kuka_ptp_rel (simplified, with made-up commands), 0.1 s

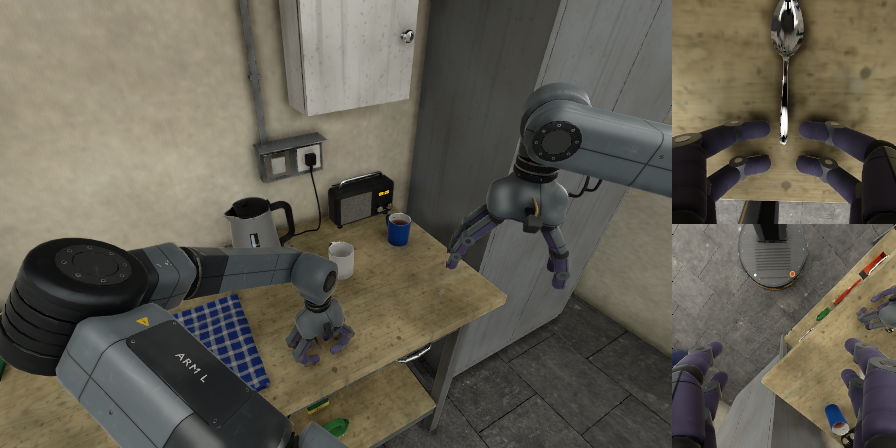R joints 120 19 -88 97 119 -98 -9, 528 82 338, 0 0 -100, 0 100 0, 151, tips 22 -87 176, 22 87 176, -22 87 176, -22 -87 176. L joints -16 116 -12 109 -73 55 -30, 477 432 -4, 0 1 -100, 72 -70 0, 30, tips 22 25 156, 22 -25 156, -22 -24 155, -22 24 156. Torso joints 650. Camera 3 223 748, 78 26 -57, 31 -95 -2

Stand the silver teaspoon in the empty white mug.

R: PTP_REL {A1 0.01, A2 0.04, A3 0.01, A4 0.06, A5 0.01, A6 0.01, A7 0.02}
L: PTP_REL {A1 0.06, A2 0.02, A3 -0.05, A4 0.05, A5 -0.01, A6 -0.01, A7 0.02}
L: GRIP(23.7)
L: SET_thumb({thumb_x 0.0, thumb_y -2.6, thumb_z -0.1})
L: SET_index({index_x 0.0, index_y 2.5, index_z -0.1})
L: SET_middle({middle_x 0.0, middle_y 2.0, middle_z 0.0})
L: SET_ring({ring_x 0.0, ring_y -2.7, ring_z -0.1})
